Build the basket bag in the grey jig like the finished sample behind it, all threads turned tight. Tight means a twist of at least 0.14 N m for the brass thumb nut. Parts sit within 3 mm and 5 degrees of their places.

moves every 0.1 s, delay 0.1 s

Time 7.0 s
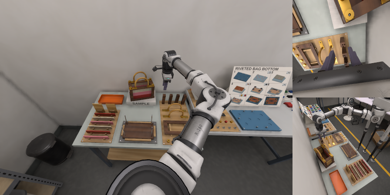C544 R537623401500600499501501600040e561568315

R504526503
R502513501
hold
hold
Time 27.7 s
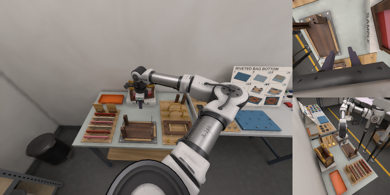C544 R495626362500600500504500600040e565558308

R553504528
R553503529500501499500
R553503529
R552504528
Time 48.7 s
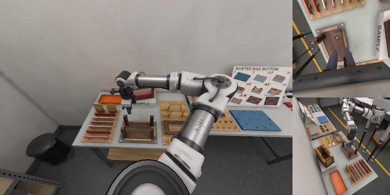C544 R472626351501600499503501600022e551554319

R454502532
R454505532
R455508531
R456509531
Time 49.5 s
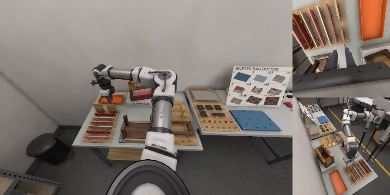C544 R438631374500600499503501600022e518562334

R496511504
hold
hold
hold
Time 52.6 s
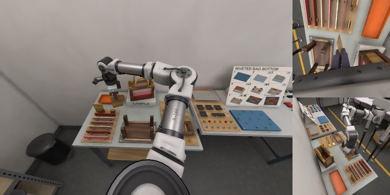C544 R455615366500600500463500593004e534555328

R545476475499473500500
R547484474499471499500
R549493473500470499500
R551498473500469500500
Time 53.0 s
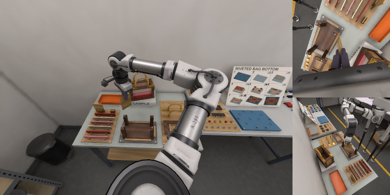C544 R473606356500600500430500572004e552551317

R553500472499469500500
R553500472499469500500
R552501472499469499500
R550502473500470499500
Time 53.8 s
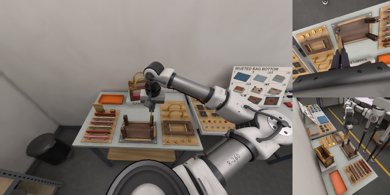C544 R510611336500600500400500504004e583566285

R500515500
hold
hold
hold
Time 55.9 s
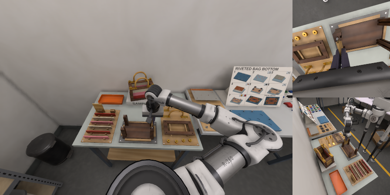C544 R510637335501600500400501503004e584577284

R500516500
R500509500
hold
R500501500
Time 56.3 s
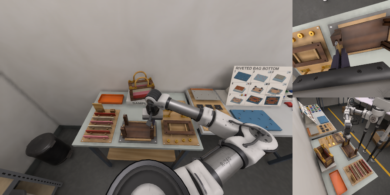C544 R510642335501600500400501503004e584581284

hold
hold
R500500500500500500513
hold
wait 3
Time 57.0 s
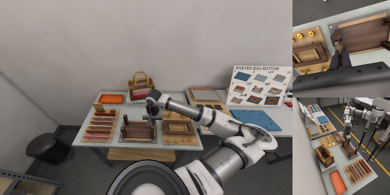C544 R510642335501600500400501503016e584581284

hold
hold
hold
R500489500
R498476501500501500505
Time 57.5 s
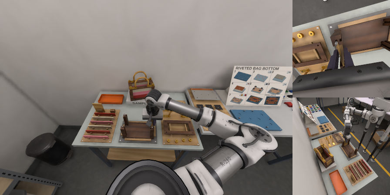C544 R510642335501600500400501503017e584581284

R490465505500505500500
R479461509500509500500
R465470515500515500500
R454483519500520500500
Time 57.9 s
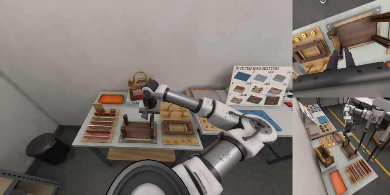C544 R505628338501600500401501512022e582575289

R449494521500523500500e464494550
R448498522500523500500
R448500522500523501500
R448500522501524501500
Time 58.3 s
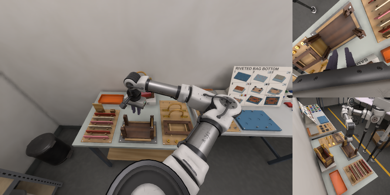C544 R484625346501600499410501543022e568571308

R448500522501524500500
R448500522501523500500
R448502522500523501500
R448503522500523501500
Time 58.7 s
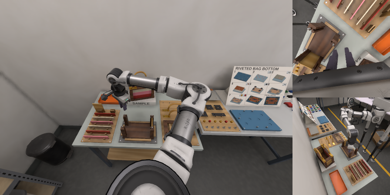C544 R463625355501600499428501570022e549569323

R448505523501524500500
R448506523501523500500
R449507522501523501500
R449507522501523501500
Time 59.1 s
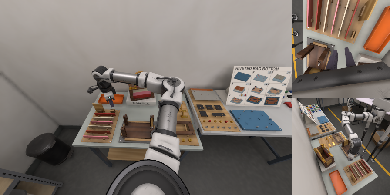C544 R442628364501600499455501589022e528569333

R449507523501524501500
R449507522501523500500
R452507521500523501500
R457508519500522501500
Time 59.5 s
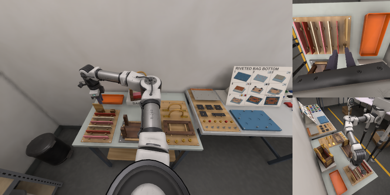C544 R421630373501600500486501599022e506570337

R471512514501515501500
R484515508
R495511504
hold
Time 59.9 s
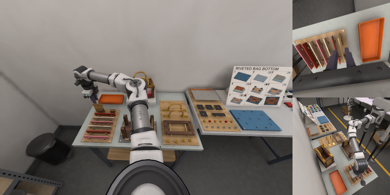C544 R410636378500600500504500600022e490573336

hold
hold
R501507500
R501514499500499500500
R501519499
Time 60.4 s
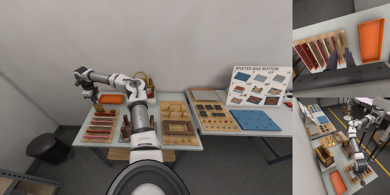C544 R410636378500600500504500600022e490574336

R500519499
R500518499
R500515500
R500509500
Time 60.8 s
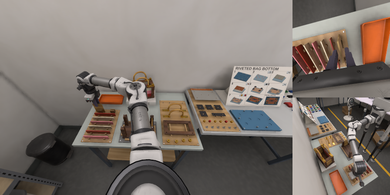C544 R410644377500600500503500600022e490578336

R500503500
hold
R500500500500500500478
R500500500
hold
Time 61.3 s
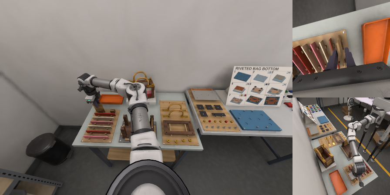C544 R410646377500600500503500600022e490579336

hold
hold
hold
hold
hold
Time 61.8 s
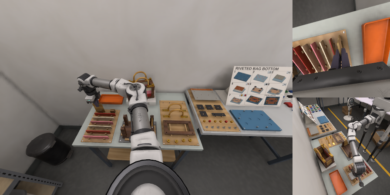C544 R410646377500600500503500600004e490579336

R500489501
R501476500
R504462498500499500500e505484501
R508455494501495500500e512481501
R521461485500484500500
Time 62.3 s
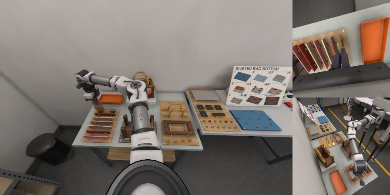C544 R411638377500600500503500600004e491575337

R533471476500472499500
R541477471499467499500
R542478470499466499500
R543479469499466500500
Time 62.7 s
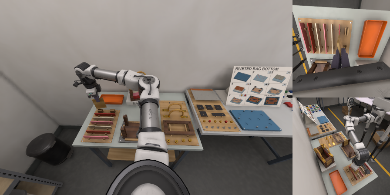C544 R422625369500600501471499596004e506569337

R543479469499466500500
R542479469499467499500
R542479469499467499500
R542479469499466499500
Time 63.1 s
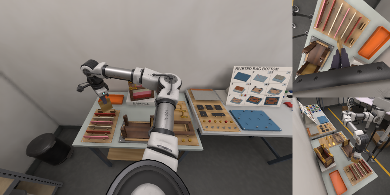C544 R441615355500600500427500568004e530564332

R543479470499466500500
R543484470499466500500
R541492470499468499500e542492476
R533504475499473499500e533494479
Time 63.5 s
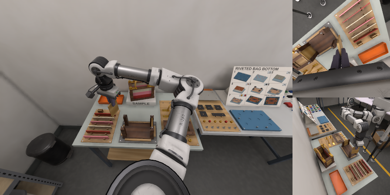C544 R458607343500600500404500527004e547562323

R524515482500481499500e526503484
R513522491499490500500
R504521497499496500500
R500513500
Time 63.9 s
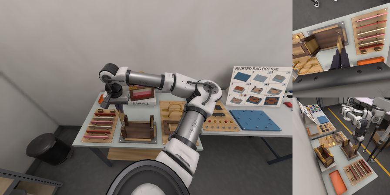C544 R467612337500600500400500504004e554564319

hold
hold
hold
R500501500
R500504500
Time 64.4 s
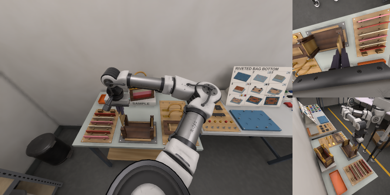C544 R467615337501600499400501503004e554566319

R500506499
R500506499
R500505500
R500503500
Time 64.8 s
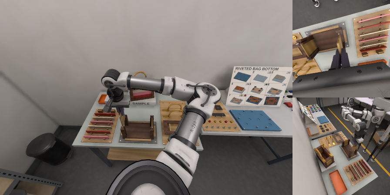C544 R467617336501600499400501504004e554567319

hold
hold
R500510500
R500520500
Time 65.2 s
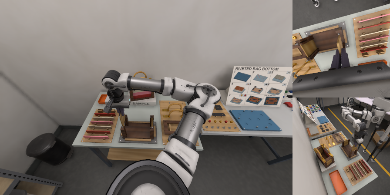C544 R467618336501600500400501504004e555568319

R500528501
R501531501
R500533500
R500533500
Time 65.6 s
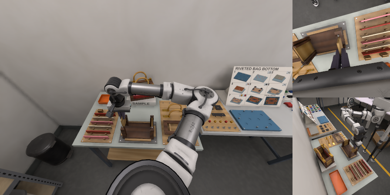C544 R467628337501600499400501504004e555572320

R500529500
R500524500
R500516500
R500509500
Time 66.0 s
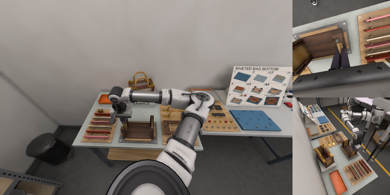C544 R467641337501600499400501504004e555578320

R500504500
hold
hold
R500500500500500500513
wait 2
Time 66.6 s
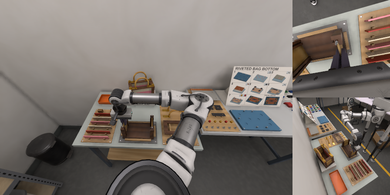C544 R467643337501600499400501504004e555579320

hold
hold
hold
hold
hold
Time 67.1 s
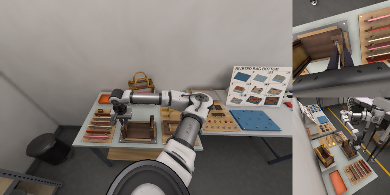C544 R467643337501600499400501504017e555579320

R500489500
R499477500500501500507
R491464499500508500500
R480460498500517500500
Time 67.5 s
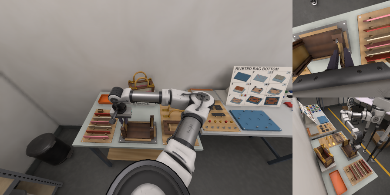C544 R467637337501600499400501505017e554574320

R467472497500528500500
R459490497500535500500e461494522
R453509496500540500500e456501523
R452521497500542500500e455505521
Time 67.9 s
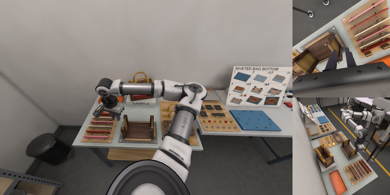C544 R453628336501600500410501544024e540571329

R452527496500542500500e452511519
R451527496500542500500e454512516
R451528496500542501500e451515513
R452528497501542501500
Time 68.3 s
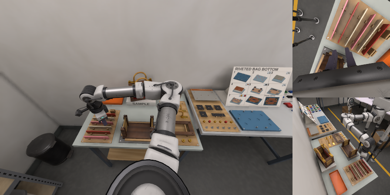C544 R435637334501600499444501583024e525574334

R457524497501540501500
R465524496501535500500
R477521498500522500500
R487519499500509500500
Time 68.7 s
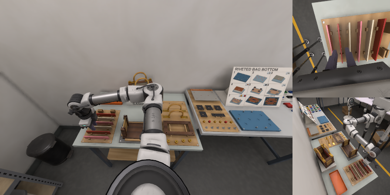C544 R416649332501600500500500600024e505581337

R495512500
hold
hold
hold
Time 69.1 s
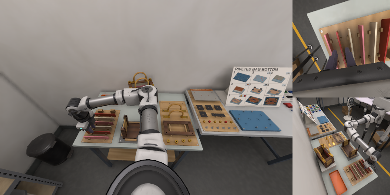C544 R414654332501600500504500600024e503583337

R501509501500500501500
R501518501500499501500
R501522500
R499519499
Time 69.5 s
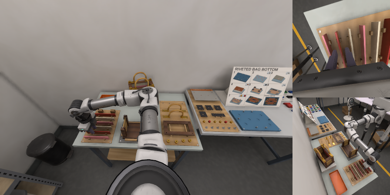C544 R415658333500600500503500600024e504585337

R500512500
R500505500
hold
R500500500500500500476
